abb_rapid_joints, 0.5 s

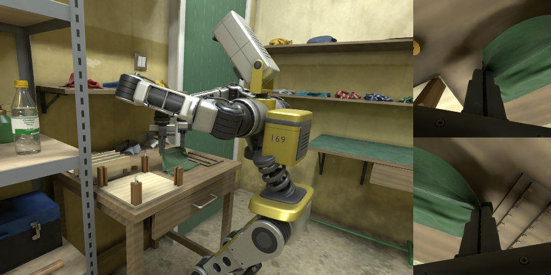R joints 105 20 -108 92 -76 77 28, 447 -50 886, -1 0 -100, 65 -76 0, 1. L joints 106 27 -109 97 -77 77 27, 446 89 885, 0 0 -100, -64 -77 0, 2. Torso joints 332. Base. Camera -298 791 1182, 57 -79 -22, -80 -59 6
T_ROB_R: MoveAbsJ [105.0,19.9,-107.7,92.4,-75.8,77.4,28.1], vmax, fine, tool0;
T_ROB_R: g_MoveTo 1.0;
T_ROB_L: MoveAbsJ [106.2,26.5,-109.5,96.9,-76.7,76.7,26.6], vmax, fine, tool0;
T_ROB_L: g_MoveTo 1.8;
Set_torso [331.8];
Set_base [0.0,0.0,0.0];

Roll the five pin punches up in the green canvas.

T_ROB_R: MoveAbsJ [107.9,22.2,-106.4,100.7,-74.8,78.2,33.8], vmax, fine, tool0;
T_ROB_R: g_MoveTo 0.0;
T_ROB_L: MoveAbsJ [109.1,29.1,-108.3,104.9,-75.7,77.8,31.9], vmax, fine, tool0;
T_ROB_L: g_MoveTo 0.0;
